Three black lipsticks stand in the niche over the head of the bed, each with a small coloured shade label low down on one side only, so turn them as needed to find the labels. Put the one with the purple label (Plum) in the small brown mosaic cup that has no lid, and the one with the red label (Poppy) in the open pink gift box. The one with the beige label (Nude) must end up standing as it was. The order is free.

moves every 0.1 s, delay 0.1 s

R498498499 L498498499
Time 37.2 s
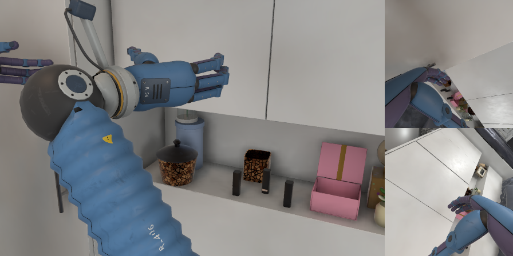C519 R493522401507490599599512494116t515473639i523611642m506611642r489611637e519622303 L419527443599491496492457410116t515527639i523389642m506389642r489389637e291564509

Ri499500500m500498500
Ri497500500m499475498r500488501
Ri495500500m499442479r499450491
Ri494500500m500434453r500429464
Ri495500500m501457451r502442437
Rm502485465r502475448
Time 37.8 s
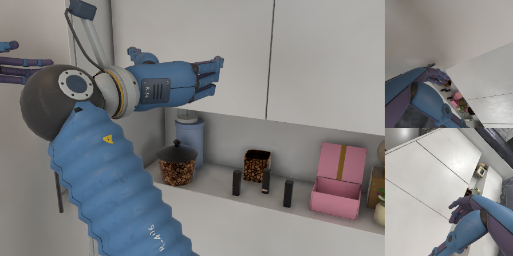C519 R494522401507490599599512494098t515473639i519611642m505562628r489572633e519622303 L419527443599491496492457410116t515527639i523389642m506389642r489389637e291564509

Rm501497485
Rm500499493r501500493
Rt500501500
R501501502499499499500t500504502i500496500
R505505506497498498500t500507503i500493500
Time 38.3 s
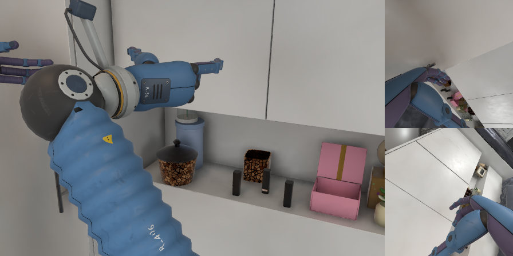C519 R494522401507490599599512494085t515473639i515611642m506534581r491531571e519622303 L419527443599491496492457410116t515527639i523389642m506389642r489389637e291564509

R514512513494496496500t500509502i500490500 L498499500
R524520520491494494500t500510501i500490500
R531527524489492493500t500508502i500490500
R533530526488492493500t500510500i500490500
R533530525489492492500t500509500i500490500
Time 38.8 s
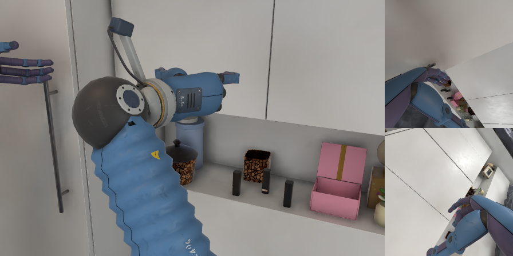C519 R503532410498503600600503502063t515487642i515596642m506534580r492531571e518636310 L419527443599491496492457410116t515527639i523389642m506389642r489389637e291564509

R532530525489492492500t500508499i500490500
R532530526489492492500t499506500i500490500
R533530527490492492500t500507498i500490500
R533532527490492492500t500507500i500490500
R533532526490492492500t500506501i500490500
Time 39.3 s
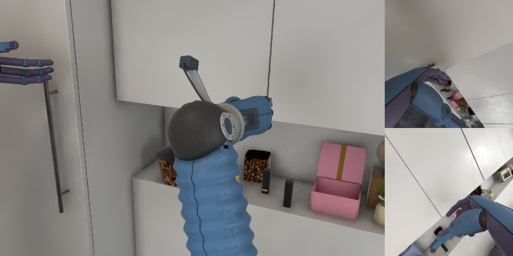C519 R521550424484525596598491518043t515498643i515579642m506534580r492531571e514647311 L418527443599491496492457410116t515527639i523389642m506389642r489389637e291564509

R533532525491492492500t500508501i500495500
R533531525492492492500t500510501i500497500
R532532526492492492500t499500500i500498500
R532532526492492492500t499502500i500494499m500500498r500501498
R532532526492492492500i500499500m500499500r500500499
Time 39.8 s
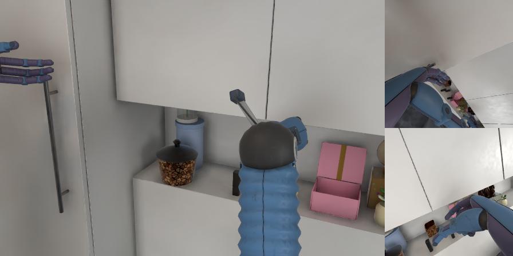C519 R538568436476542587592482534030t516508644i515570642m506535580r492531571e513649311 L419527443599491496492457410116t515527639i523389642m506389642r489389637e291564509

R532531526493493492500t500505500
R530530526493493492500t500505500r500500501
R529529525493493493500t499505500i500501500r500500501
R528528525494493493500t499502500i500498499r499500500
R528527525494493492500t499502500i500501500r500499500
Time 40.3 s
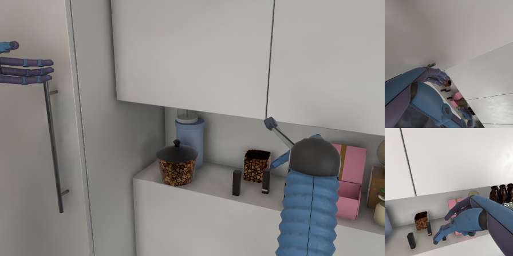C519 R557589451470559575582476552025t516511644i515568642m506535580r491532570e515645316 L419527443599491496492457410116t515527639i523389642m506389642r489389637e291564509

R528527527493492492500r501500500
R528527529493492492500r501500500
R527527531493492492500
R524527531493491492500r499500500
R516522526494492493500
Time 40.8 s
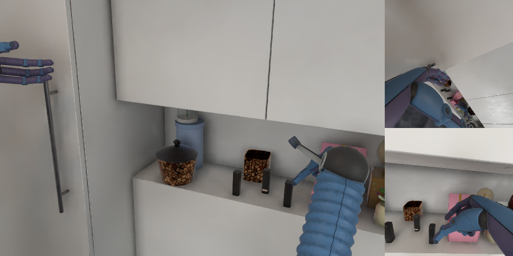C519 R573606466468572561569473567025t516512644i515569642m506535580r492531570e517644334 L419527443599491496492457410116t515527639i523389642m506389642r489389637e291564509

R508514518496495495500
R503506509498498497500
R500501503
R499499500500500499500 L498498498
hold
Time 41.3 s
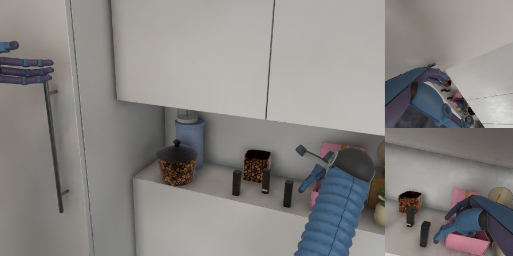C519 R578614475468578553560473575025t516512644i515569642m506535580r491531570e517642345 L418527443599491496492457410116t515527639i523389642m506389642r489389637e291563509

hold
L498499500
R496498500500500499500
R491499502499499499500
R486502504499498499500
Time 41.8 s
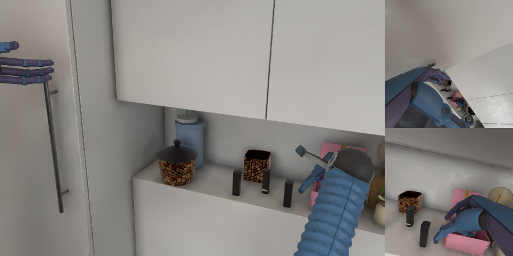C519 R578614475469579553560473575025t516512644i515569642m506535580r491531570e517642345 L419527443599491496492457410116t515527639i523389642m506389642r489389637e291564509

R482504507499498499500
R481505509499498499500
R482504510499498499500t499500500
R486502509t499504500i500497500
R491501506499499500500t499503500
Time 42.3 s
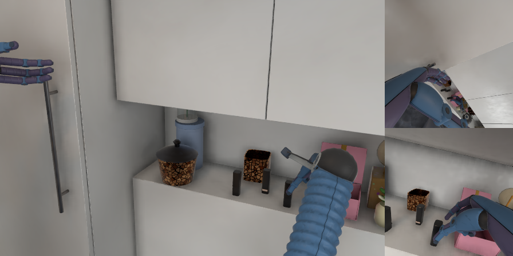C519 R570618479469580551557473578025t516512644i515569642m506535580r491531570e516645346 L419527443599491496492457410116t515527639i523389642m506389642r489389637e291564509

R495499503t499505501i500496499m501499497r500501497
Rt499502500i500498500m501499501r501500500
R498497499t499504500i500496500r500500501
Rm500499501
Rt498504500i500496500
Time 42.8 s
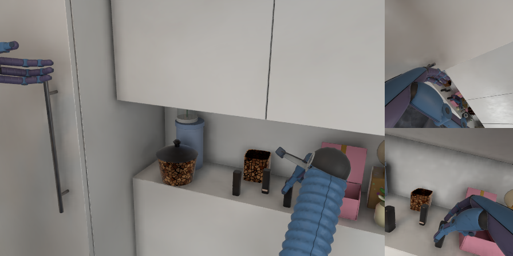C519 R568618481468581550556474579020t516515645i515564642m507535580r492531570e516645347 L419527443599491496492457410116t515527639i523389642m506389642r489389637e291563509

Rt498505500i500496500
Ri500496500
Rt499505500i500495500
Ri500495500
Rt499505500i500495500
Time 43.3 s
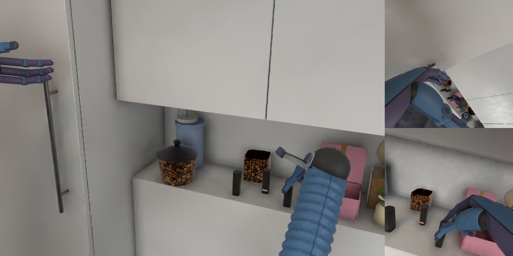C519 R568618480468581550556474579014t516518645i515558642m506536580r491532570e516645347 L419527443599491496492457410116t515527639i523389642m506389642r489389637e291564509

Ri500498500
Ri501495498
Rt499512501i501488495m500499497r500501497
Rt499520500i502482492m500500496r500500496
Rt499520500i502482492m500500496r500500496
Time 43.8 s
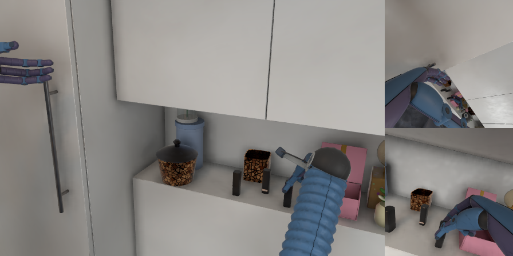C519 R568618480468581550556474579009t516521645i516555642m506536579r491532569e516645347 L419527443599491496492457410116t515527639i523389642m506389642r489389637e291563509

Rt500520499i503481492m500500496r500501496
Rr500501496
Rm501500496r500501497
Rm501500496r500501497
R497496499501501499500
